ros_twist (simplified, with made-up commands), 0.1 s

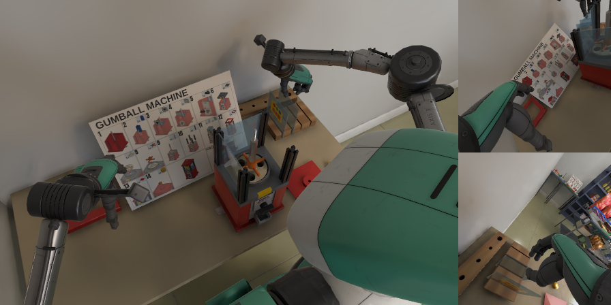R 596 -298 171, 0 -1 -100, -7 -100 1, 23, tips 15 27 124, 24 66 125, 6 65 126, -10 40 66, -22 39 59. L 431 300 316, 0 0 -100, -91 42 0, 96, tips 15 16 121, 21 -108 123, 4 -110 123, -13 -111 119, -28 -108 100. Base. Camera 58 255 925, 48 -29 -83, -50 -86 1

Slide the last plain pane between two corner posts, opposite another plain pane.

right_twist: {linear: {x: -0.003, y: 0.009, z: -0.070}, angular: {x: -0.07, y: 0.07, z: -0.01}}
right_gripper: {position: 0.015}
right_thumb: {thumb_x: 0.001, thumb_y: 0.033, thumb_z: 0.000}
right_index: {index_x: 0.000, index_y: -0.035, index_z: 0.001}
right_middle: {middle_x: 0.000, middle_y: -0.032, middle_z: 0.001}
right_ring: {ring_x: 0.000, ring_y: 0.000, ring_z: 0.000}
right_little: {little_x: 0.000, little_y: 0.000, little_z: 0.000}
left_twist: {linear: {x: 0.000, y: 0.000, z: 0.000}, angular: {x: 0.00, y: 0.00, z: 0.00}}
left_gripper: {position: 0.096}
left_thumb: {thumb_x: 0.000, thumb_y: 0.000, thumb_z: 0.000}
left_index: {index_x: 0.000, index_y: 0.000, index_z: 0.000}
left_middle: {middle_x: 0.000, middle_y: 0.000, middle_z: 0.000}
left_ring: {ring_x: 0.000, ring_y: 0.000, ring_z: 0.000}
left_little: {little_x: 0.000, little_y: 0.000, little_z: 0.000}
cmd_vel: {linear: {x: 0.000, y: 0.000}, angular: {z: 0.00}}
